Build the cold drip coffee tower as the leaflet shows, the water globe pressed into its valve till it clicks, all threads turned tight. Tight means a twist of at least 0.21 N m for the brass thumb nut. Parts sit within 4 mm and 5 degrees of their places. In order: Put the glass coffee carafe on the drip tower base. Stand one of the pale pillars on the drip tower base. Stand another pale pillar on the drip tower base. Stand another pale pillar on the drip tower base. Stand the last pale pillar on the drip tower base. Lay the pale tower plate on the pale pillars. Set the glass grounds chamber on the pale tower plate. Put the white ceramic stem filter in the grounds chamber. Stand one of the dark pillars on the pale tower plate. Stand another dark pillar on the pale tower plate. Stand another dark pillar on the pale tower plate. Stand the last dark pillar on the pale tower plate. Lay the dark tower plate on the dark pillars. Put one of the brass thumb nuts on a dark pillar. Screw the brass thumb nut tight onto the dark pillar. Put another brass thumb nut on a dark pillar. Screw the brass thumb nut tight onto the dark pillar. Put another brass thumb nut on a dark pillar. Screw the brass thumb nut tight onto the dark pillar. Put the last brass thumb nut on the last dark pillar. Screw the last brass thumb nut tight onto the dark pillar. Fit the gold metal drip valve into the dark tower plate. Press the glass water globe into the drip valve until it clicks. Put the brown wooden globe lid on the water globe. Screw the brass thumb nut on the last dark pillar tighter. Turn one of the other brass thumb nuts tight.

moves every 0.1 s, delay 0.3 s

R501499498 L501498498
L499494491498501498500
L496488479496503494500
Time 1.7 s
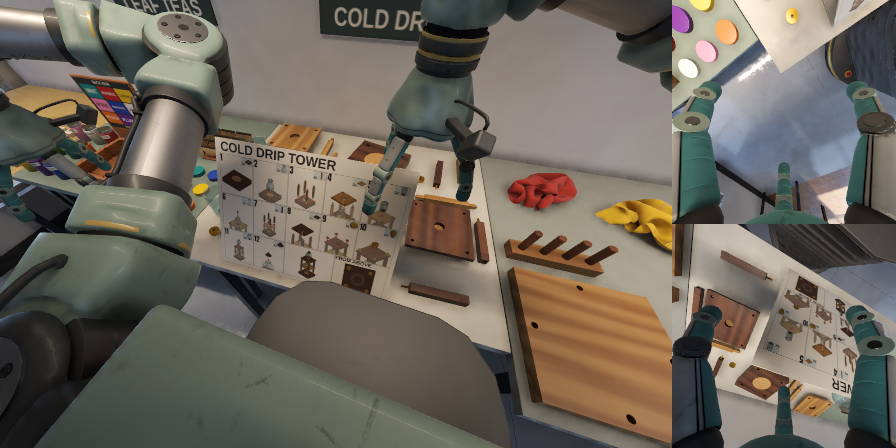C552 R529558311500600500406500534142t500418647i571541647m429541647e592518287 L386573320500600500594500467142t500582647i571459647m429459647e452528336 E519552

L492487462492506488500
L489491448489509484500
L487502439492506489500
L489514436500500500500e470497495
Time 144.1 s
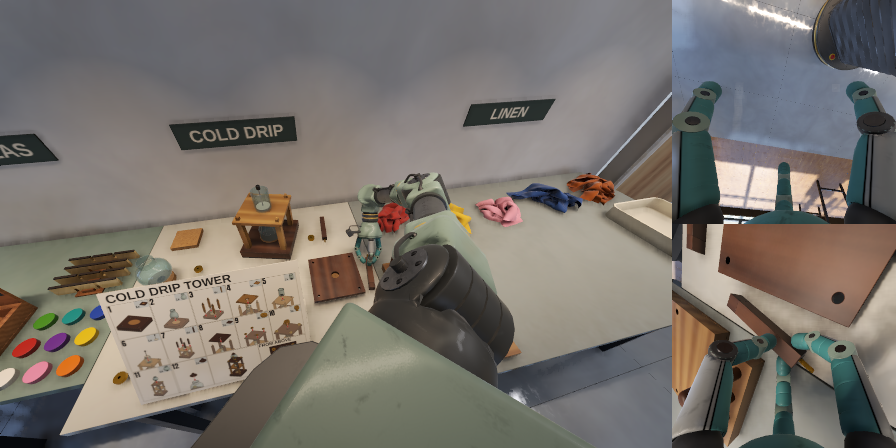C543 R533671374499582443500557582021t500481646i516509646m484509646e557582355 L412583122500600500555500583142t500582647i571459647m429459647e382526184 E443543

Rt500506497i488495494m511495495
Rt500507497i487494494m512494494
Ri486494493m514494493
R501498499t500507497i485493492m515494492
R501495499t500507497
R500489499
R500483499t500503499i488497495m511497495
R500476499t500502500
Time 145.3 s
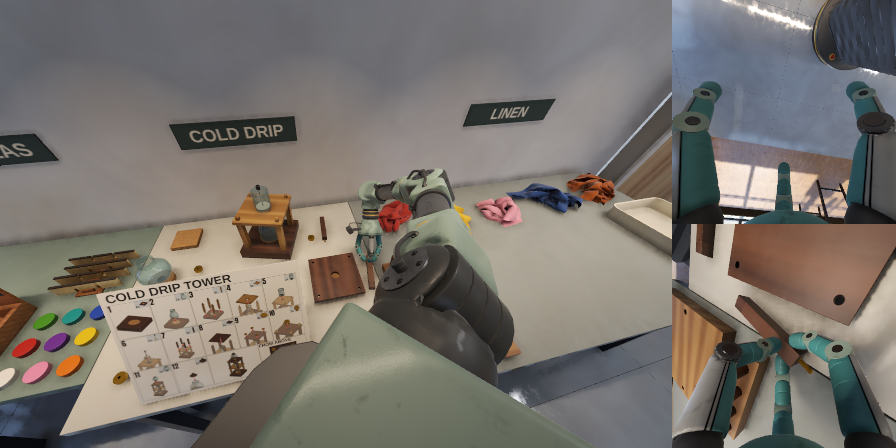C543 R533667374499582443500557582015t500488644i515506646m484507646e559579355 L412583122500600500555500583142t500582647i571459647m429459647e382526184 E443543

R498437538508496500500t500499500i494499498m507498497
R498438542510496498500m508498497
R499439545512496497500t500501500i492498496m510497496
R499442547513497496500t500502499i490497495m511497495
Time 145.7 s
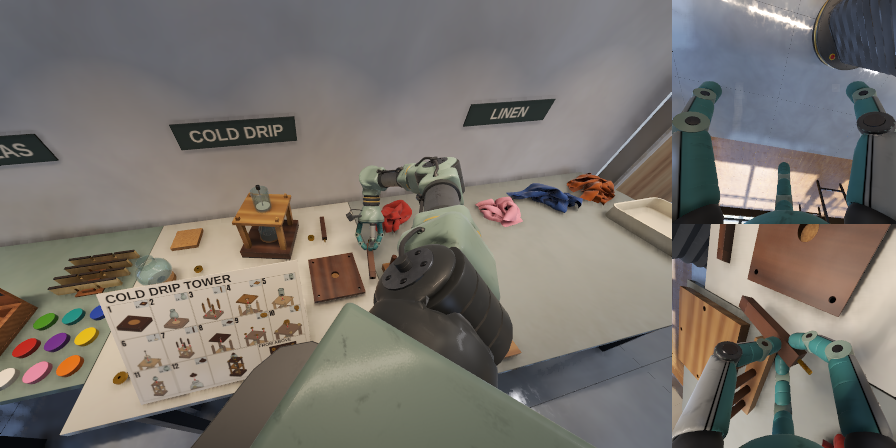C543 R533652379499584445499555584015t500488644i515506645m484507646e562571355 L412583122500600500555500583142t500582647i571459647m429459647e382526184 E443543

R499443549514497496500t500504498i488496494m513496494
R498445551516497495500i487496494m514495493
R498446552518497495500t500504498i486496493m515495492
R497448553520498495500
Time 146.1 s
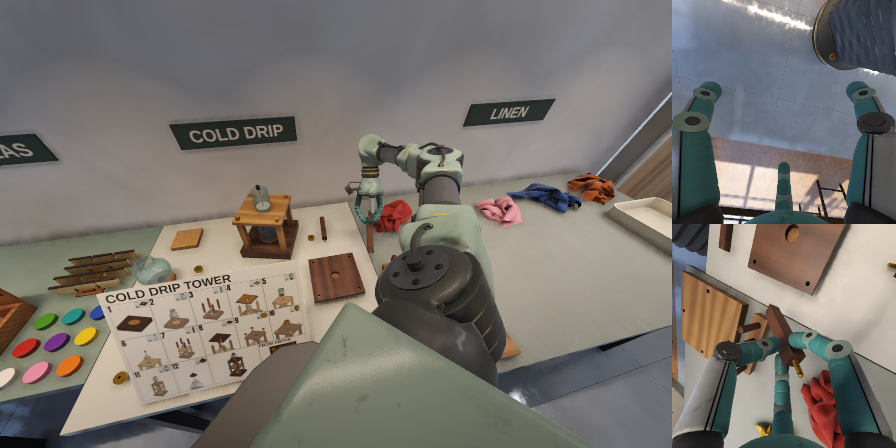C543 R532633394504590456496544590014t500488644i516505645m484506646e559566357 L412583122500600500555500583142t500582647i571459647m429459647e382526184 E443543

R497449554521499495500t500502499m515496493
R495451555524499495500
R494453555526500496500
R491456555530500497500
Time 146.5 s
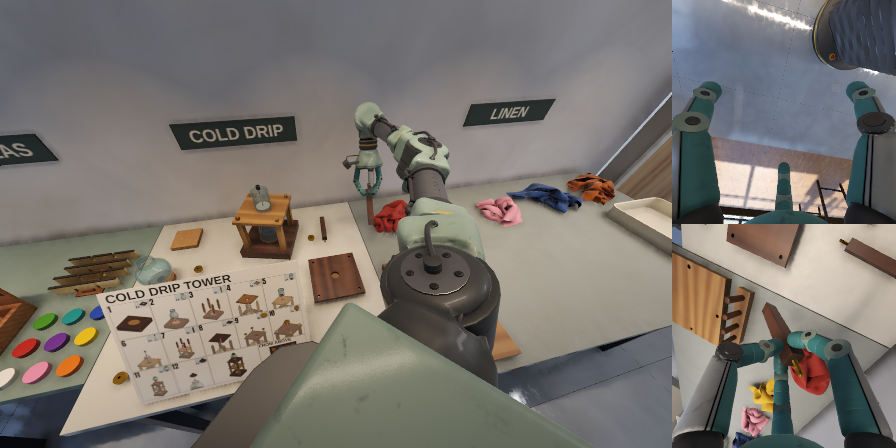C543 R532616412509596474495527596011t500491642i516504645m485504645e549562360 L412582122500600500555500583142t500582647i571459647m429459647e382526183 E443543

R489459553532501498500m515497493
R486465547535501499500i485497493
R481472538536501501500e529504496
R478480526534501502500
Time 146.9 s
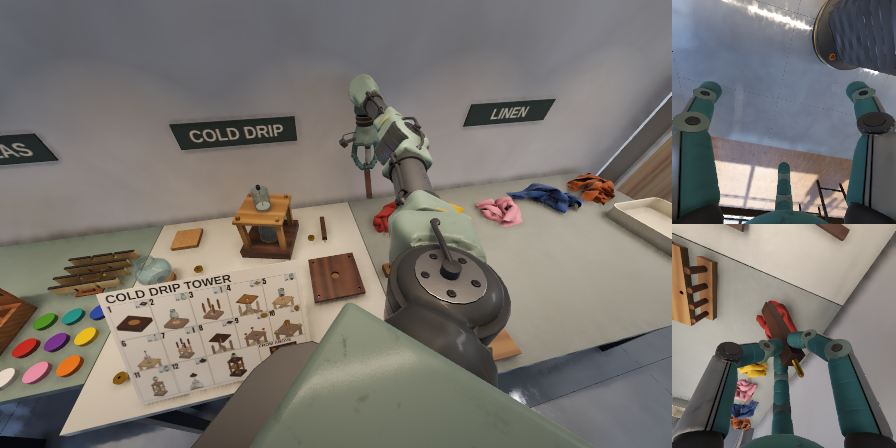C543 R530602431513599500496500600011t500491642i516504645m485504645e538555363 L413583122500600500555500583142t500582647i571459647m429459647e382526183 E443543

R477487513529500504500
R480493503521500504500
Rt500498501i490500496m510499496
hold
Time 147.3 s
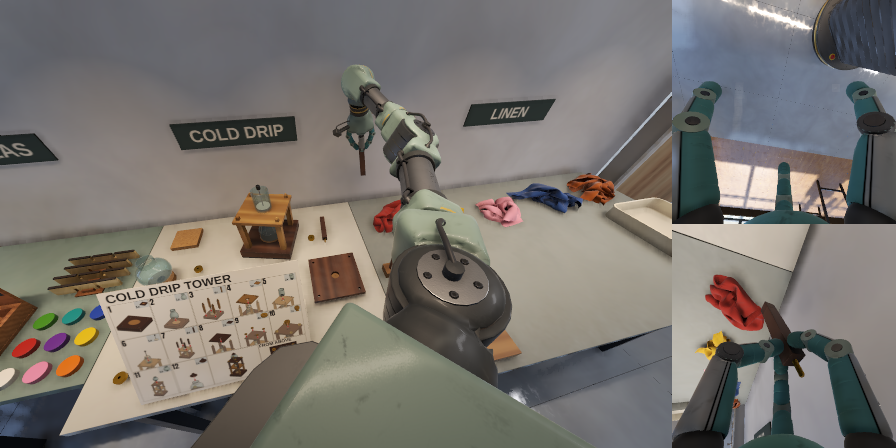C543 R525592446514592537498463593011t500491642i516504645m485504645e545554362 L413583122500600500555500583142t500582647i571459647m429459647e382526183 E443543

hold
Ri490499496
Rt500497501i493501498m506501498
hold
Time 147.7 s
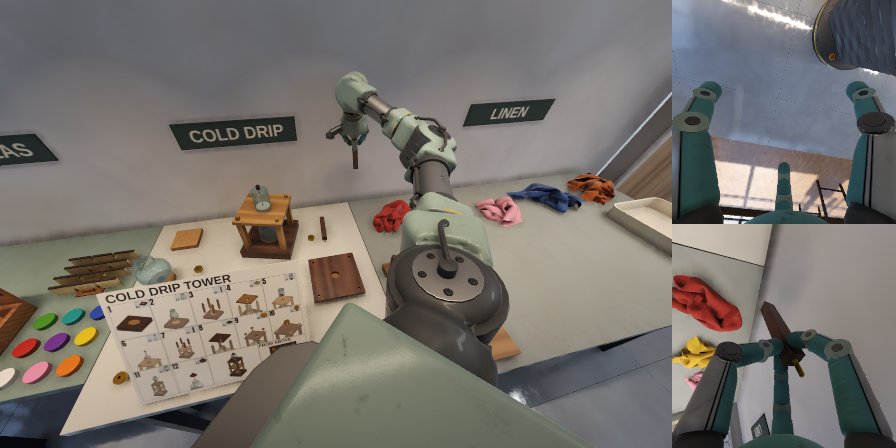C543 R520590448511584553500447585012t500490643i516504645m485504645e552556360 L413583122500600500555500583142t500582647i571459647m429459647e382526183 E443543

hold
Rt500501500i492500497m509499497
R501498497t500502500i490499497m510498496
Rt500503499i489498495m512497495
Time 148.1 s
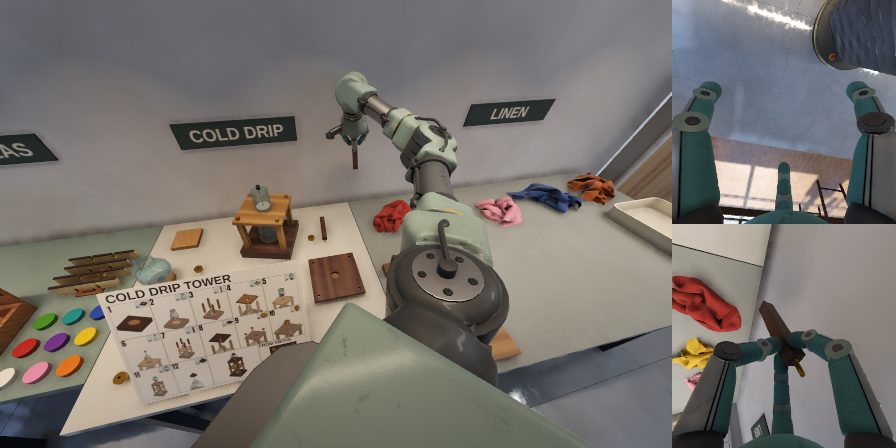C543 R520590448511584553500447585015t500487644i516505645m484505646e552556360 L413582122500600500555500583142t500582647i571459647m429459647e382526183 E443543

Rt500504498i488497494m513497494
Rt500504498i486496493m514496493
Rm515496493
Rt500499501i490499497m511499496
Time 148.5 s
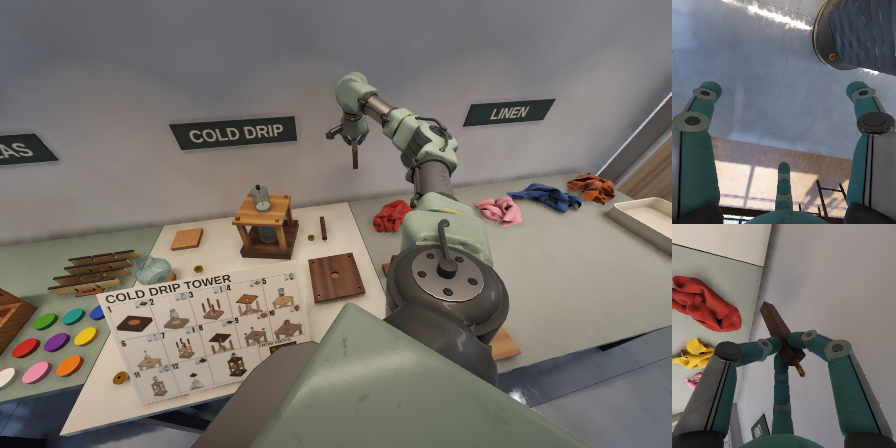C543 R520590447511584553500447585014t500489644i516505645m485505646e553556360 L413583122500600500555500583142t500582647i571459647m429459647e382526183 E443543

hold
Ri490499496 B504504500
B511511500
Rt500497501i493501498m507501498 B519519500
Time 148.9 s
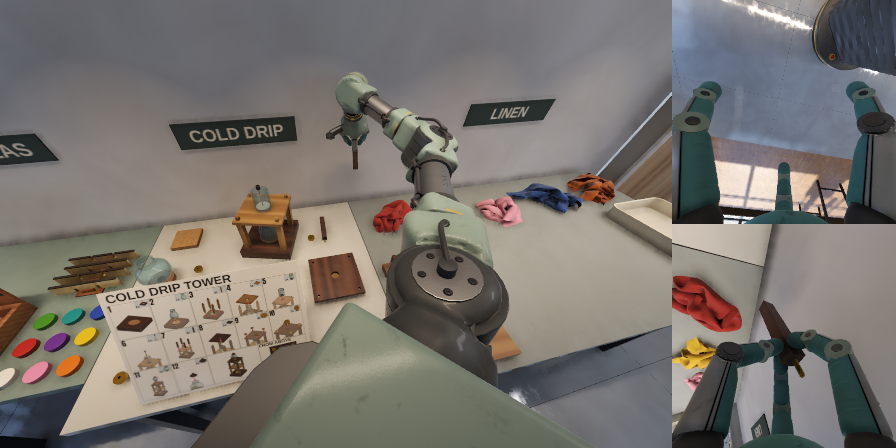C543 R520590447511584553500447585012t500490643i516504645m485504645e553556360 L413582122500600500555500583142t500582647i571459647m429459647e382526183 E443543

B526526500
R494496497 B533532501
Rt500501500i492500497m509499497 B538538501
Rt500502499i490498495m510498495 B542542501
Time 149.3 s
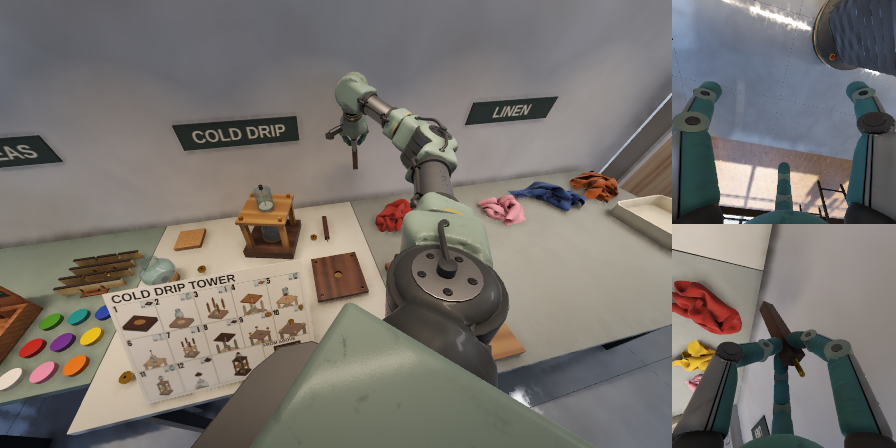C543 R519591447511584553500447585013t500489644i516504645m485504646e550556359 L411582121500600500555501584142t500582647i571459647m429459647e379526183 E443543

Rt500503499i489497495m512497495 B545545500
Rt500503498i487497494m513496493 B548547500
Rt500504498i486497494m514496493 B548548500
Rt500502499i488498495m513497494 B547547501
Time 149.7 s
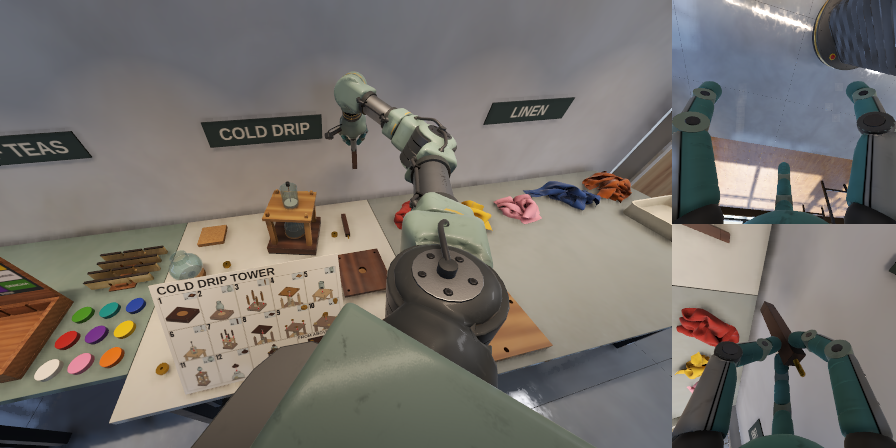C543 R519590447511584553500447585014t500488644i516505646m484505646e552556360 L412583121500600500555500583142t500582647i571459647m429459647e381526183 E443543

Rt500499501i490499496m510499496 B545545501
B542542501
B538537500
B532531500
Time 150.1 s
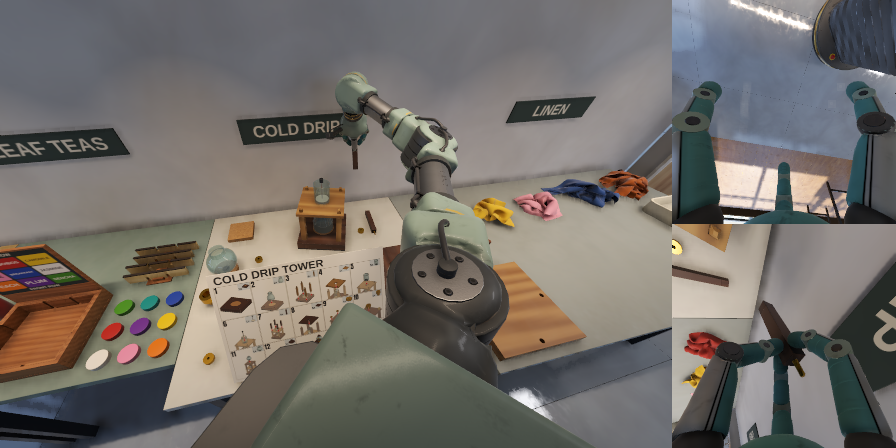C543 R520590447511584553500447585012t500491643i516504645m485504645e553556360 L412583122500600500555500583142t500582647i571459647m429459647e382526183 E443543

B525525500
B518518500
B510510500
hold
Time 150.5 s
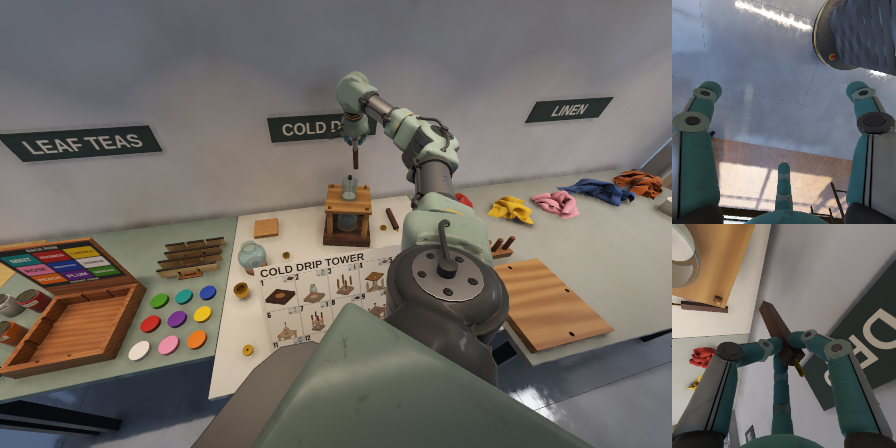C543 R521590447512584553500447585013t500489644i516504645m485504645e555556360 L413583122501600500555500583142t500582647i571459647m429459647e383525183 E443543

hold
hold
hold
hold
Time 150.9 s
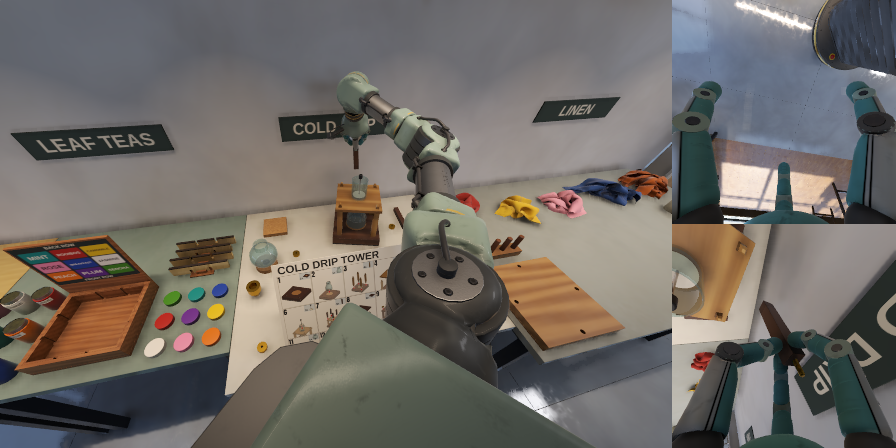C543 R521590447512584553500447585013t500489644i516504645m485504645e555556360 L414583122501600500555500583142t500582647i571459647m429459647e384525183 E443543

hold
hold
hold
hold
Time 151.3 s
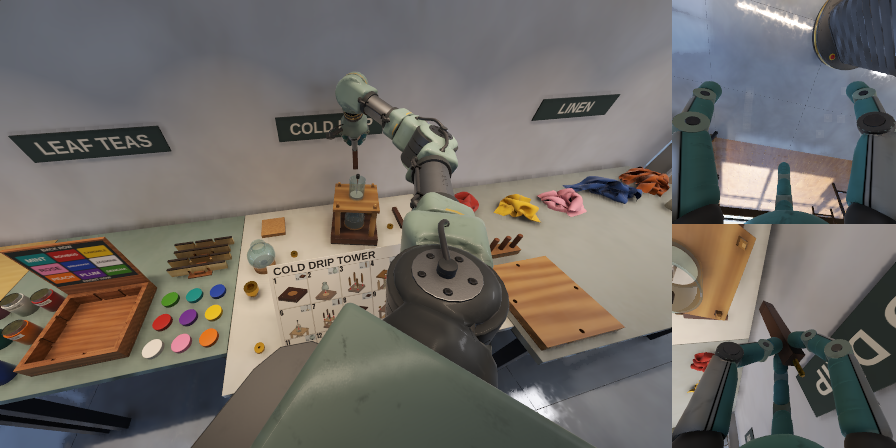C543 R519590447511584553500447585013t500489644i516504645m485504645e552556360 L412582122500600500555500583142t500582647i571459647m429459647e381526183 E443543

hold
hold
hold
hold
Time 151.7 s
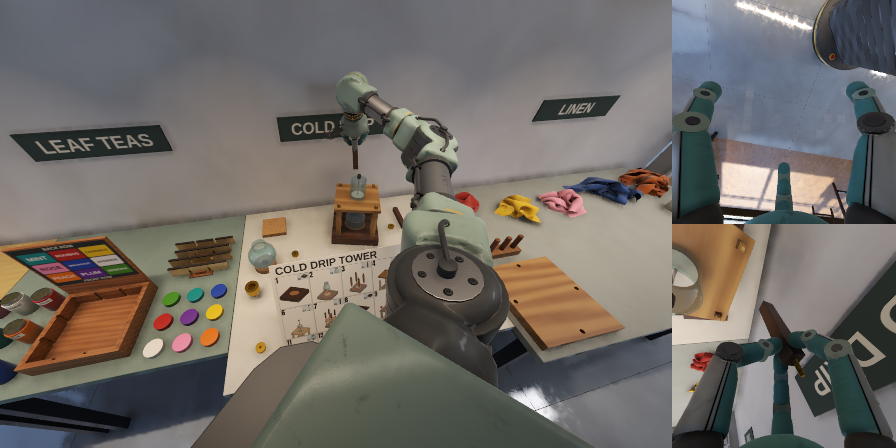C543 R520590447511584553500447585013t500489644i516504645m485504645e553556360 L413583122500600500555500583142t500582647i571459647m429459647e382526183 E443543

R492488493503498499500
R483481486506497499500
R470485478513500502500
R462497473518503507500
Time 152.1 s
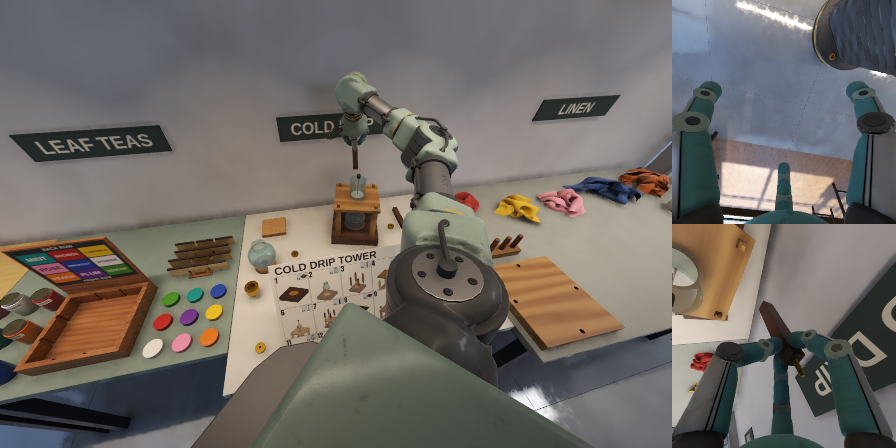C543 R520590447511584553500447585013t500489644i516504645m485504645e553556360 L413583122500600500555500583142t500582647i571459647m429459647e382526183 E443543

R467514472517502509500
R479523476512499508500
R491521484
Rt500501499i489499495m511498495
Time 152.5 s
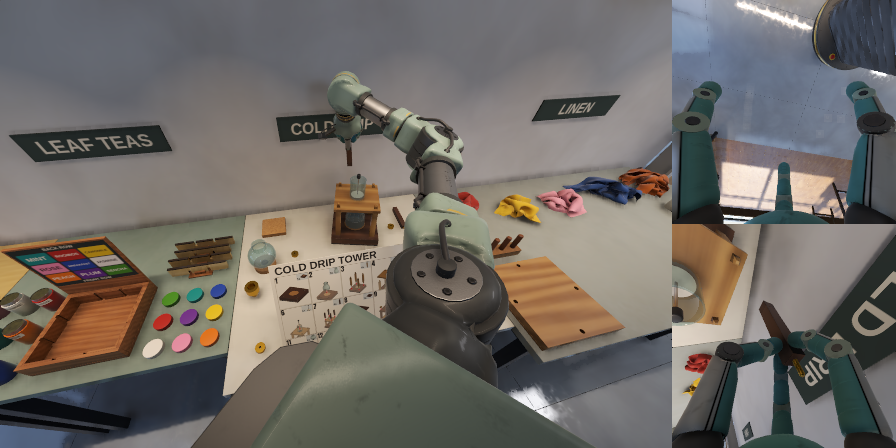C543 R512586443510578562500438578013t500489644i516504645m485504645e556557359 L413582122500600500555500583142t500582647i571459647m429459647e382526183 E443543

Ri490499496m510499496
hold
Rt500499500
Rm511499496
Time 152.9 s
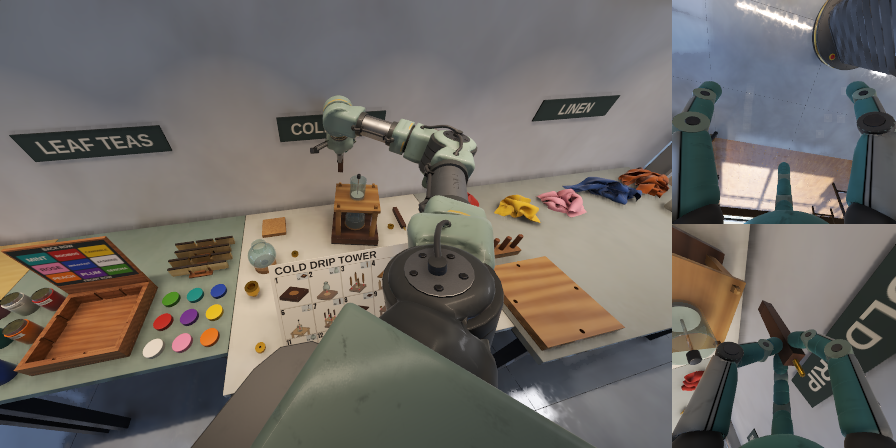C543 R506593437505571570504430571013t500489643i516504645m485504645e562558357 L413583122500600500555500583142t500582647i571459647m429459647e382526184 E443543

R501499499498499500500t500500501
R502500499495499500500t500498501i494501498m507501498
R501501500492499500500
R501502500490499501500
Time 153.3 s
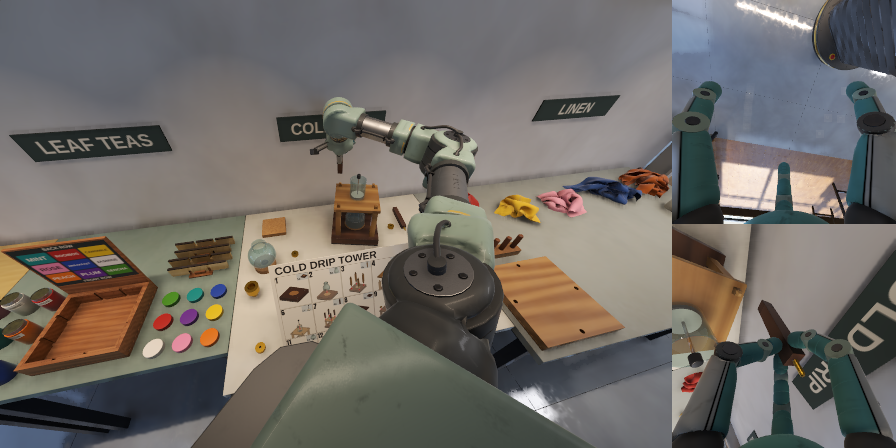C543 R506593437504571570504430571013t500489643i516504645m485504646e562558357 L413583122500600500555500583142t500582647i571459647m429459647e382526184 E443543

R500503500489499501500t500501500i491500497m508499497
R501503499488499501500t500502499i490499496m510498496
R501502499488499500500t500503499i488498496m511497495
R501502499488499500500t500503498i487497494m513497494
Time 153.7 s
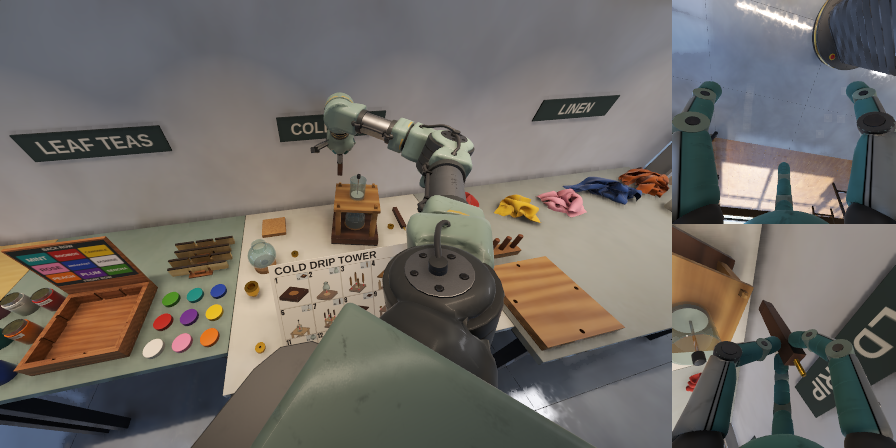C543 R506595437503577563504437577015t500487644i517505646m485505646e561558357 L413583122500600500555500583142t500582647i571459647m429459647e382526183 E443543

R501503500489499500500t500504498i486496493m514496493
R501503500490499501500t500501499i488497494m513497494
R501502499491499501500t500499500i490499496m511499495
Rt500499501
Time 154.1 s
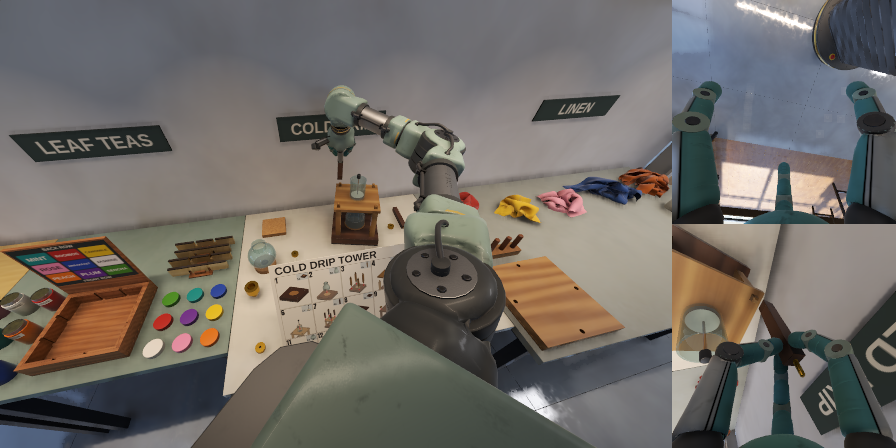C543 R507596437502585552503448585012t500490643i516505645m485504646e557558359 L413583122500600500555500583142t500582647i571459647m429459647e382526183 E443543

R500499498496500500500
hold
Rm510499496
hold
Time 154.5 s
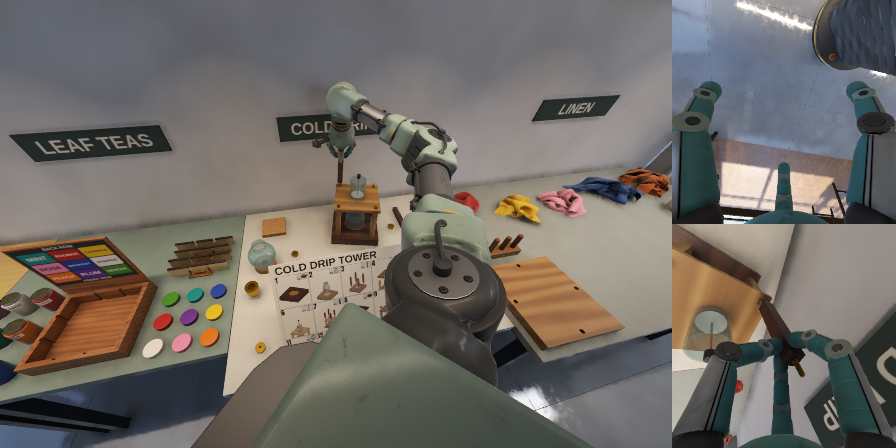C543 R507598437501590544502456590013t500489643i516504645m485504645e553558360 L413583122500600500555500583142t500582647i571459647m429459647e382526183 E443543

hold
R501498499500499500500
R500499498499498499500
R500501498
R500503498
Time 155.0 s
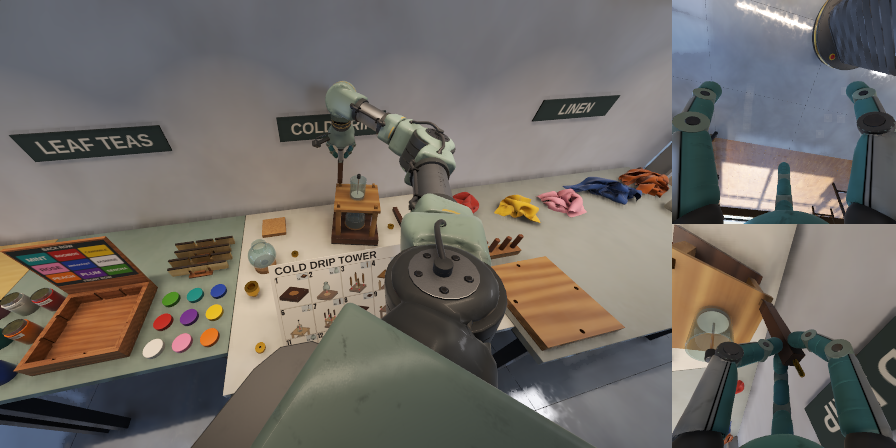C543 R507598437501590543503457590013t500489643i516504645m485504645e552558360 L413583122500600500555500583142t500582647i571459647m429459647e382526183 E443543

R501505498
R501506499
R501507499
R500507499
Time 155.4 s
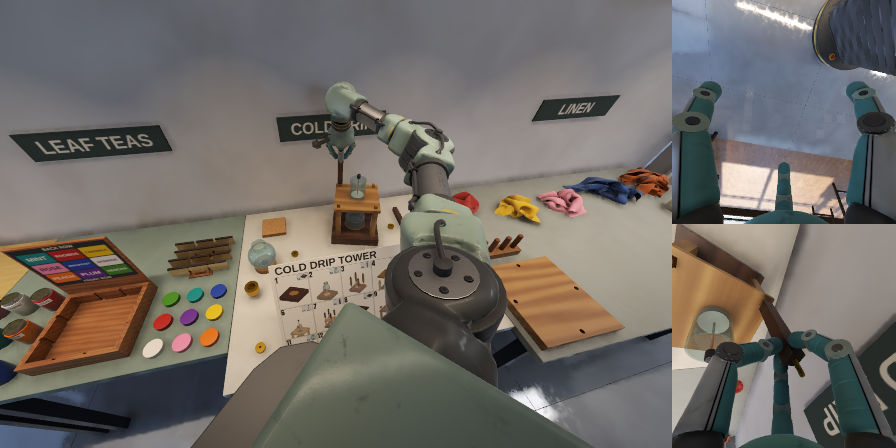C543 R507599437501591542501458591013t500489643i516504645m485504645e552558360 L413583122500600500555500583142t500582647i571459647m429459647e382526183 E443543

R501506498
R500504498
hold
hold
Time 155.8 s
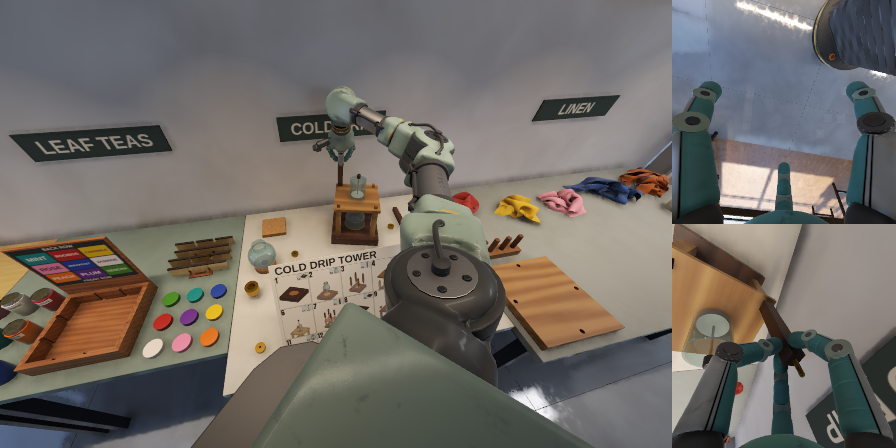C543 R507601437501591542501458591013t500489643i516504645m485504645e552559360 L413583122500600500555500583142t500582647i571459647m429459647e382526183 E443543

hold
Rt500499500i492499497m508499497
Rt500493502i498503499m502503499
Rt500486503i505507501m494507501
Rt500485503i507508501m492508501
R501499499i508508501m492508501
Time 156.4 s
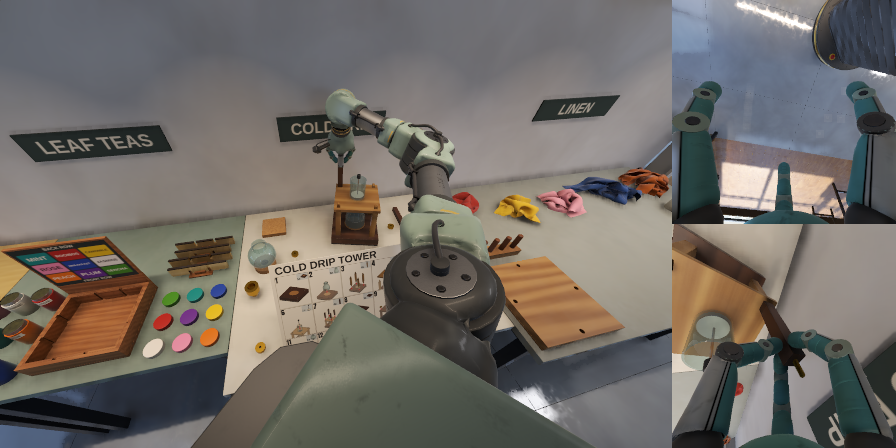C543 R507602437501591542501458591013t500489644i516504645m485504645e552559360 L413583122500600500555500583142t500582647i571459647m429459647e382526184 E443543

Ri505504501m495505501
Ri502502500m498502500
hold
R501496498
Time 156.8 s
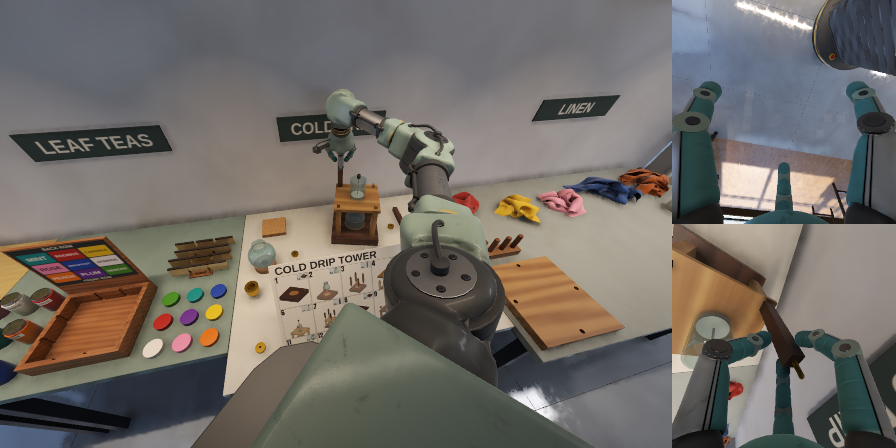C543 R507603437501591542501458591034t500474647i522512646m478512646e552559360 L413583122500600500555500583142t500582647i571459647m429459647e382526183 E443543

R501492497
R500486494
R500480492
R500472490
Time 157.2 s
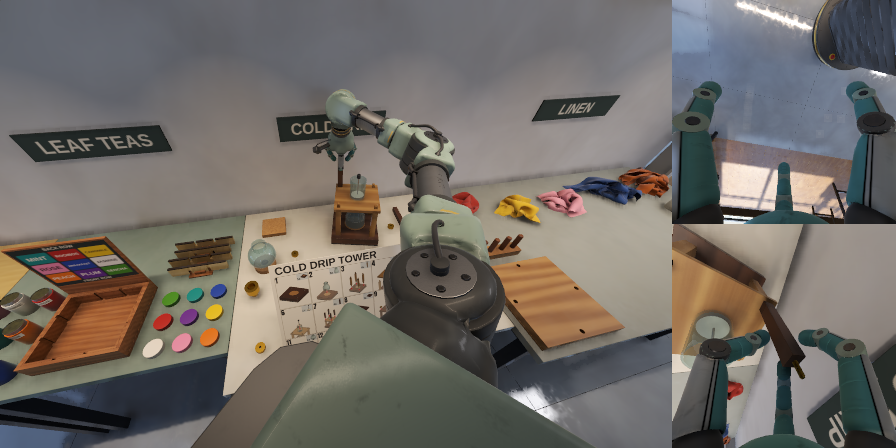C543 R507603437501591542501458591039t500473647i524514646m476514646e552559360 L413583122500600500555500583142t500582647i571459647m429459647e382526183 E443543

R500465488
R497474478502495501500
R493497463504485503500
R488521449506477505500
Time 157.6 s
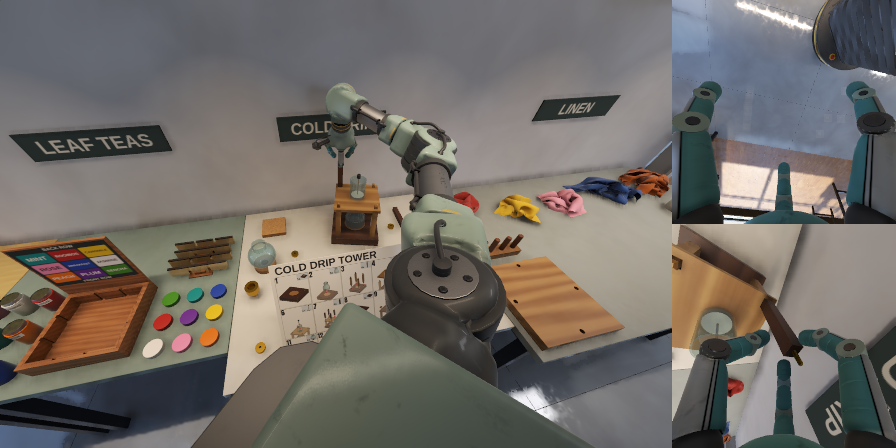C543 R507598435501591542501458591039t500473647i524514646m476514646e553558360 L413582122500600500555500583142t500582647i571459647m429459647e382526183 E443543

R483537440507474506500
R478544436507474505500
R474547435505475502500
R472549436503474496500
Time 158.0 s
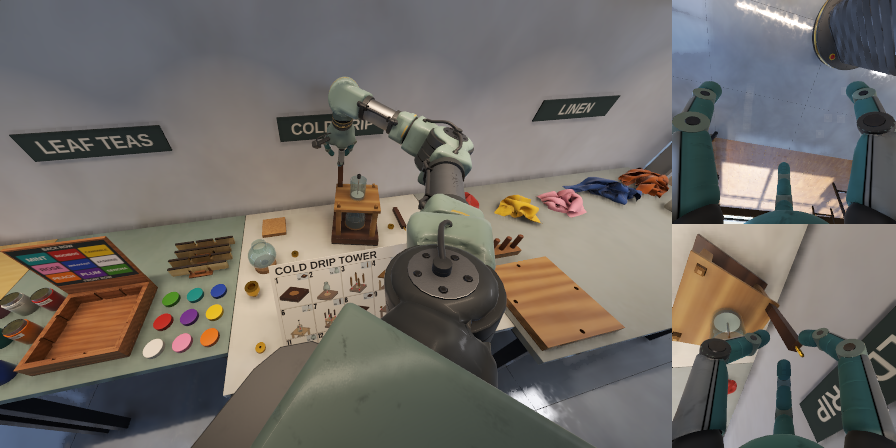C543 R505594426494589545491454588039t500473647i524514646m476514646e563557356 L413583122500600500555500583142t500582647i571459647m429459647e382526183 E443543

R471548437502473490500
R470548439500472483500
R470547440497471477500
R471546443495470471500e449525522
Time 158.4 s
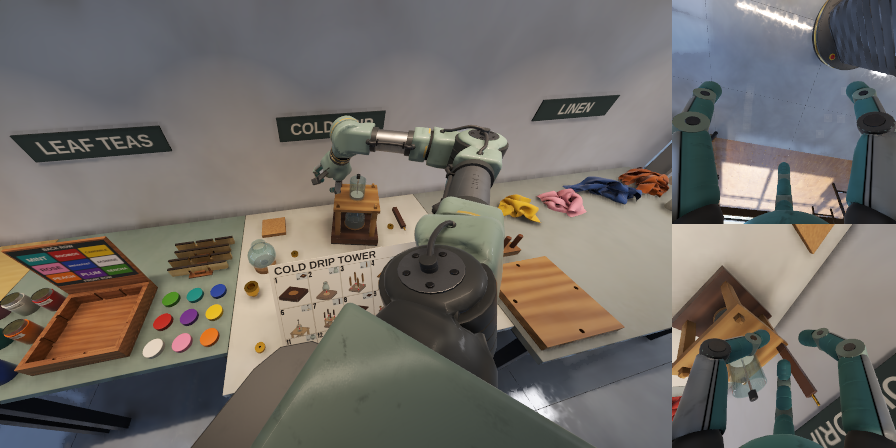C543 R496609407479585548468448579039t500473647i524514646m476514646e573555351 L412583122500600500555500583142t500582647i571459647m429459647e381526184 E443543

R473543446493470467500e438527522
R474538451491471465500
R475535455489472465500
R477534459487474465500
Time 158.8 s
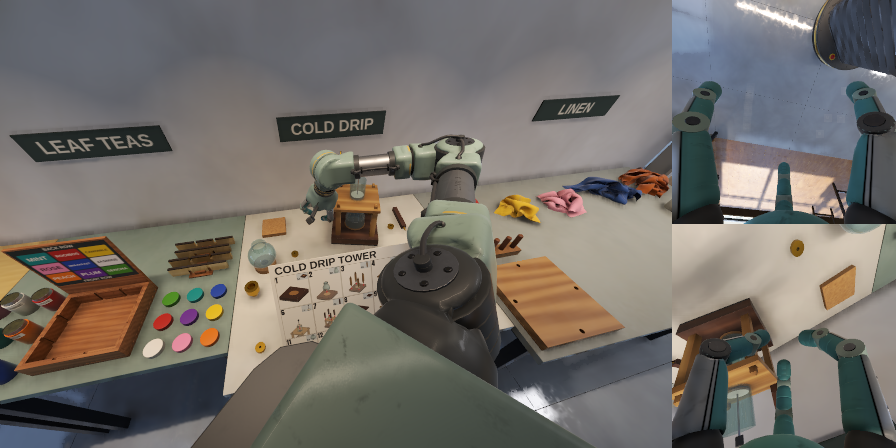C543 R487626387485591540434461564039t500473647i524514646m476514646e565561356 L412583122500600500555500583142t500582647i571459647m429459647e382526184 E443543

R478532462486475465500
R479531464485476465500
R480530465483477465500
R480530466482478466500
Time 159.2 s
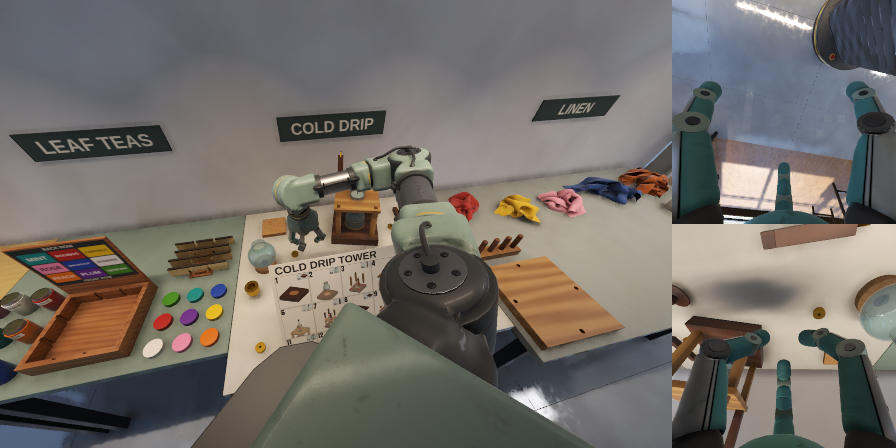C543 R479638372511595528409498541039t500473647i524514646m476514646e542569361 L413583122500600500555500583142t500582647i571459647m429459647e382526184 E443543

R481531467481479466500
R482532469483482470500
R484532470486487475500
R488526476491492483500
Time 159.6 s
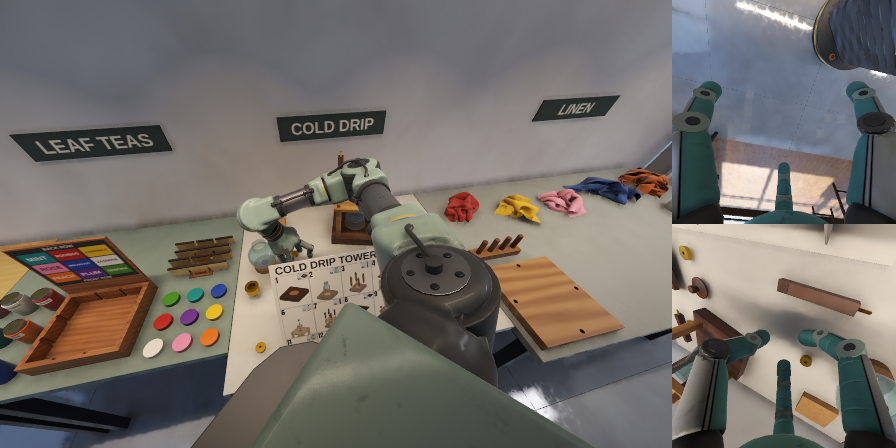C543 R473649360542589517409540512039t500473647i524514646m476514646e516576360 L413583122500600500555500583142t500582647i571459647m429459647e382526184 E443543

R494516485
hold
hold
R501500499500500500500
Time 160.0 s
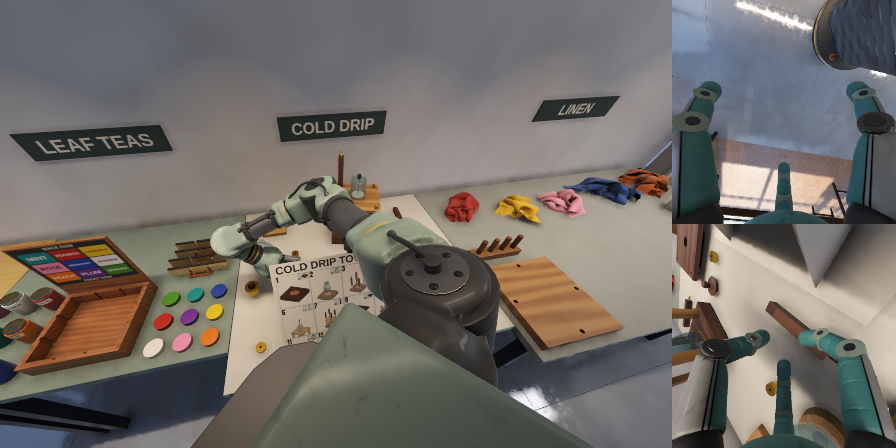C543 R469659351565575512425566489039t500473647i524514646m476514646e494584352 L413583122500600500555500583142t500582647i571459647m429459647e382526183 E443543

hold
hold
R502510501
R502519501
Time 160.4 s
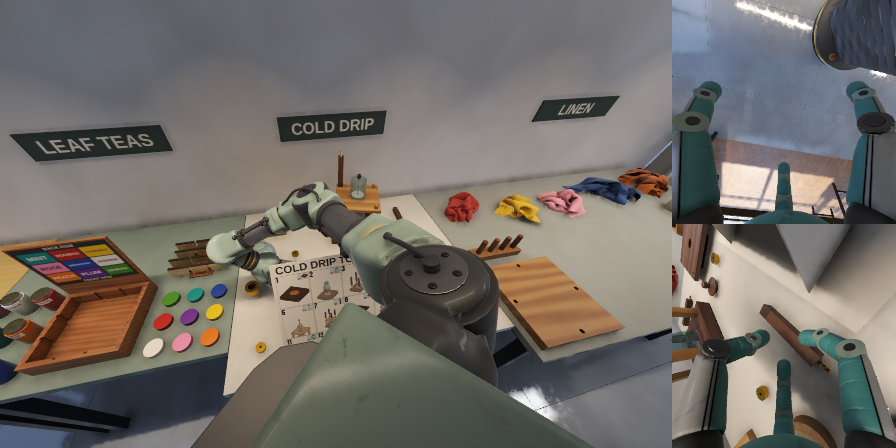C543 R468661349567574512428568487039t500473647i524514646m476514646e491586350 L413583122500600500555500583142t500582647i571459647m429459647e382525183 E443543

R502520501500500499500
R501514501
R501510500500499500500
R501510500
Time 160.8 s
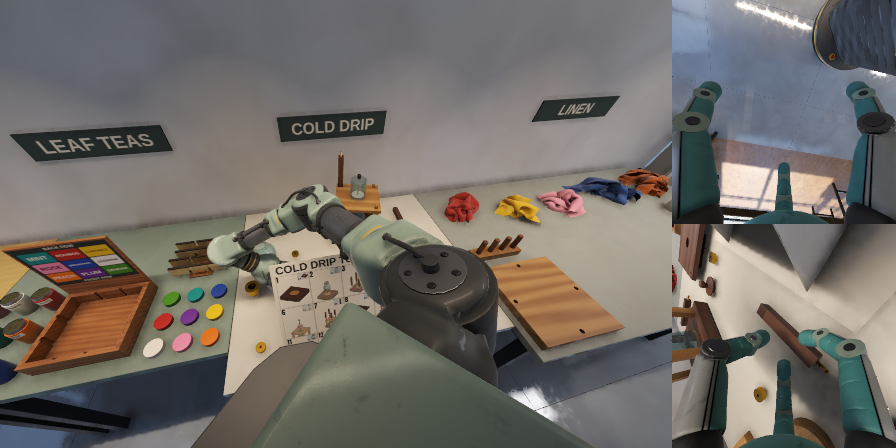C543 R468664349567573512428568487039t500473647i524514646m476514646e491588349 L413583122500600500555500583142t500582647i571459647m429459647e382526184 E443543

R501509499
R502508500e500511494
R501504500
hold
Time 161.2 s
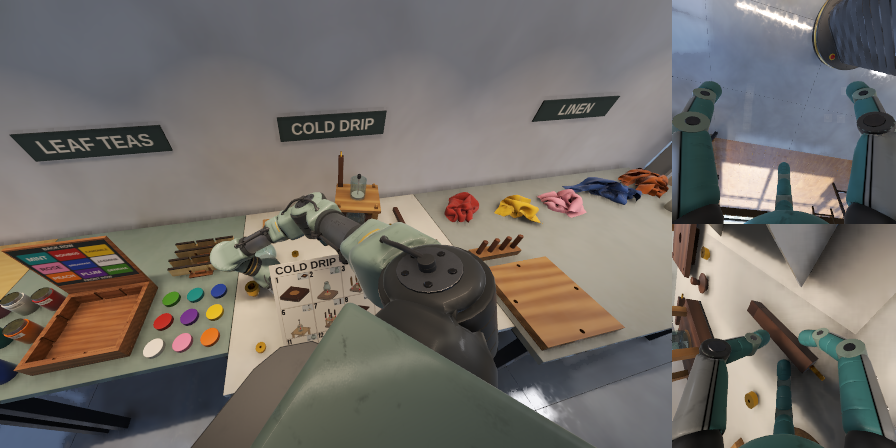C543 R468668350567573512428568487039t500473647i524514646m476514646e490591347 L413583122500600500555500583142t500582647i571459647m429459647e382526183 E443543

Ri500500501
Rt500505500i497499501m503499501
Rt500513500i491495501m510495501
R502500500i490495500m510495500
